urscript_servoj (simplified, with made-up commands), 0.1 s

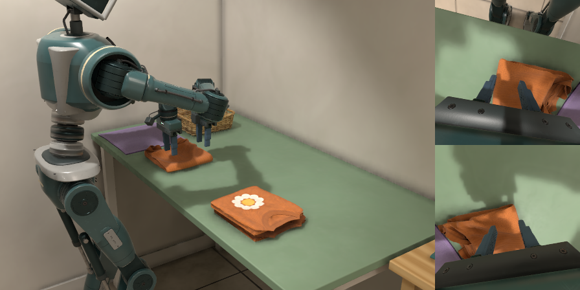R joints 69 17 -84 85 -108 88 67, 457 -33 884, -4 1 -100, 0 -100 -1, 46. L joints 65 10 -91 107 63 -92 96, 317 -37 882, 3 0 -100, 1 100 0, 47. Torso joints 445. Base. Camera -479 -1603 1579, 50 79 -36, 84 -54 -1
right: servoj([1.1968, 0.3039, -1.4676, 1.4852, -1.8865, 1.5385, 1.1700])
right: rq_move(148)
left: servoj([1.1277, 0.1767, -1.5903, 1.8736, 1.0908, -1.6081, 1.6807])
left: rq_move(147)
set_torso([0.445])
set_base([0.000, 0.000, 0.0000])

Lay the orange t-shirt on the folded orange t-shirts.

right: servoj([1.1796, 0.3120, -1.4772, 1.4815, -1.8998, 1.5195, 1.1624])
left: servoj([1.1115, 0.1651, -1.6043, 1.8497, 1.0694, -1.5908, 1.6758])
set_base([0.000, 0.000, 0.0001])
